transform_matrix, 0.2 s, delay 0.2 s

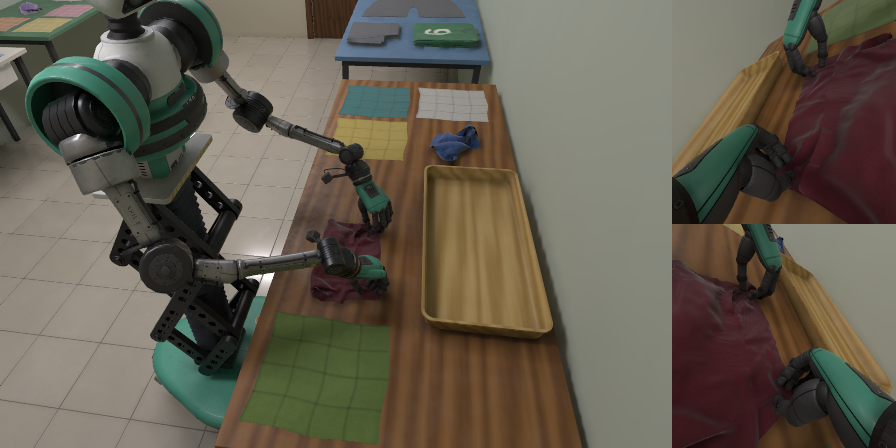R 501 -102 794, 1 1 -100, 70 71 1, 14, tips 15 35 123, 21 62 125, 4 65 125, -13 62 122, -28 64 109. L 495 128 794, 2 -1 -100, -71 70 -2, 11, tips 15 -36 123, 21 -61 125, 4 -62 125, -13 -62 122, -28 -64 110. Base. Camera 575 -858 1680, -14 74 -66, 99 15 -3
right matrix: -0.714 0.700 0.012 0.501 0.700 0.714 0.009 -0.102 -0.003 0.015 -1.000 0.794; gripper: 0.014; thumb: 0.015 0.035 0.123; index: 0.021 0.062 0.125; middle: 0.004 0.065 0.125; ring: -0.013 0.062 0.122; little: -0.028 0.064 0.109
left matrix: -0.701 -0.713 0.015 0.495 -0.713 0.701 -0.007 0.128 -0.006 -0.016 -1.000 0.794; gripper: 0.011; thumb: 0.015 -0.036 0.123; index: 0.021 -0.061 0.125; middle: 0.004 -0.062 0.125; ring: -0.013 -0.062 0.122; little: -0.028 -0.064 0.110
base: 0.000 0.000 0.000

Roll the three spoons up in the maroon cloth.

right matrix: -0.714 0.700 0.013 0.500 0.700 0.714 0.009 -0.100 -0.002 0.015 -1.000 0.793; gripper: 0.000; thumb: 0.018 0.057 0.114; index: 0.020 0.050 0.121; middle: 0.004 0.058 0.122; ring: -0.013 0.059 0.122; little: -0.028 0.062 0.109
left matrix: -0.702 -0.712 0.012 0.493 -0.712 0.702 -0.006 0.126 -0.004 -0.013 -1.000 0.792; gripper: 0.003; thumb: 0.016 -0.045 0.121; index: 0.021 -0.057 0.124; middle: 0.004 -0.060 0.124; ring: -0.013 -0.058 0.122; little: -0.028 -0.060 0.110
